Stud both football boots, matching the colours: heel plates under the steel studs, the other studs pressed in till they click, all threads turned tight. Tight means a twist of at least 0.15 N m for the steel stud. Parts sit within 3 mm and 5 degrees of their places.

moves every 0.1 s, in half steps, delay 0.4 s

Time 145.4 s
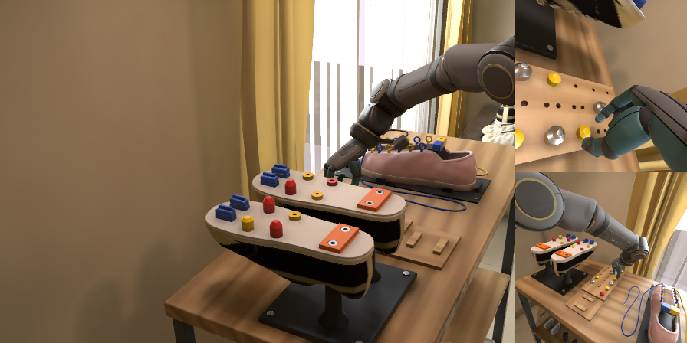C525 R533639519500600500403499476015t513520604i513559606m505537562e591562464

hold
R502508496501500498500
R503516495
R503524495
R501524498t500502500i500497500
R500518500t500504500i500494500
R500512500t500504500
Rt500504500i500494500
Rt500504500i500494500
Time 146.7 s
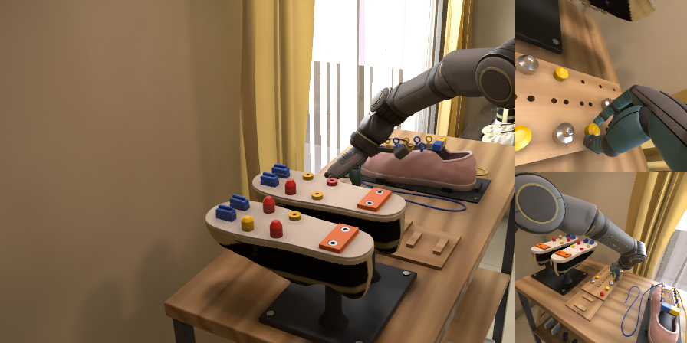C525 R534643518500600500403500476008t513524604i513553606m505537562e591563465

R500496500
R500494500t502519493i503481492m500500497
R500486500t505518494i498481492
R501474498t507511497i493487495m500500497
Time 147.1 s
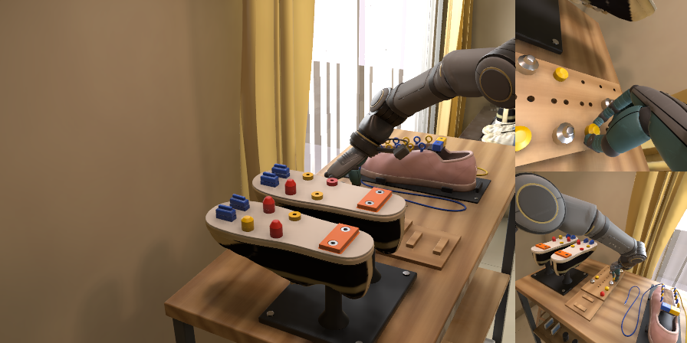C525 R533644518500600500403500476006t513525604i513551605m505537561e591563465

R499450493t510505499i492492497
R499424486i499491497m500500498
R494400472t501505499i501495499m500500498e504438459
R491384457t498505499i500496499m500500498
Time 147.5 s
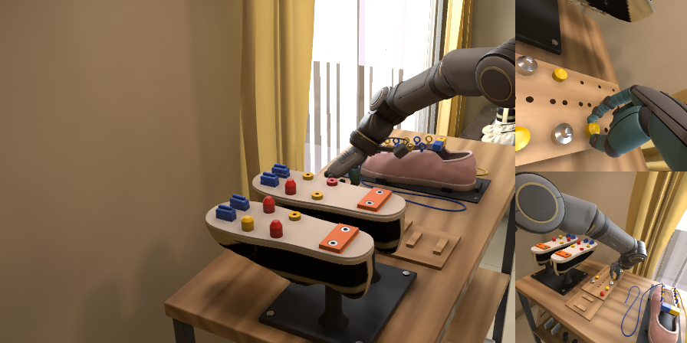C525 R533643518500600500403500476002t507528603i520549605m505537557e591563465

R488378446t497495502i499505502m500499507
R491406457t498499502i499501502
Rt499500502m500500507
Rt499503501i500497501
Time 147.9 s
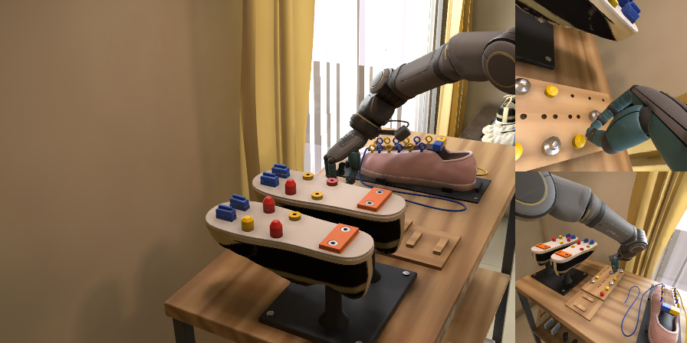C525 R533631516500600500403500476000t515532602i515542603m505537555e592557462

Rt500505500
R500498500t500506500
Rt501506498i501493498
Ri501495498m500500497
